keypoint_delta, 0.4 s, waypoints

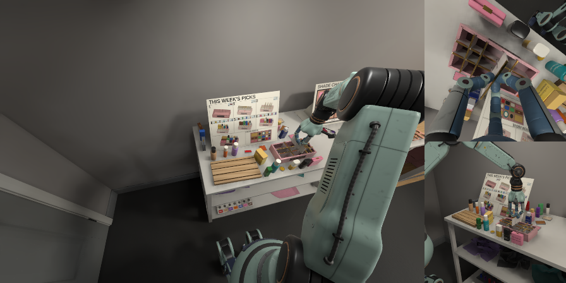R 471 582 483, 0 100 -1, -97 0 -22, 1, tips 0 -10 147, 6 4 146, -6 4 146. Base. Camera 693, 0 77 64, 100 0 0

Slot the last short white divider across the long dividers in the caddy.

R494512504504500495512500497t500510495i492494494m510491493 B500500500
